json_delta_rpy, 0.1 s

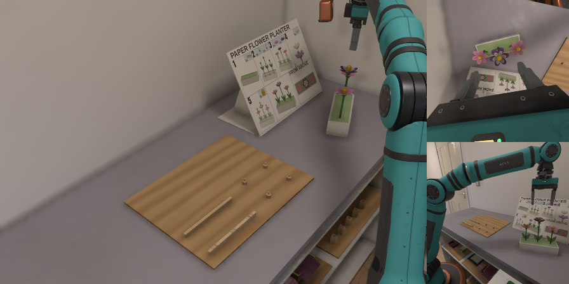R 727 -395 297, 0 0 -100, -70 71 0, 80. Camera -219 568 819, 73 -36 -58, -45 -89 -1

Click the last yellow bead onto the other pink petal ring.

{"done": true}
